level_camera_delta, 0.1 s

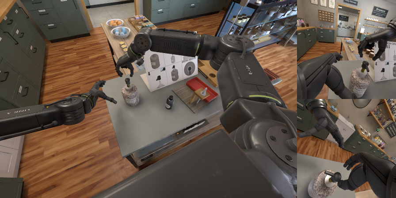R -112 391 434, -1 100 1, -99 -1 12, 37, tips 13 14 105, 20 64 105, 5 64 105, -8 34 56, -18 33 50. L -174 411 337, 63 65 42, 54 2 -84, 81, tips 13 30 91, 18 -108 92, 3 -109 93, -11 -109 89, -25 -104 71. Base. Head -25 54. Camera 1481, 0 81 59, 100 0 0

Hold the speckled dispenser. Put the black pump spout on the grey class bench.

R500500500500500500501t500500500i500500500m500500500r500500499l500500500 L495530523514496478500t500500500i500500500m500500500l500500500 B500500500
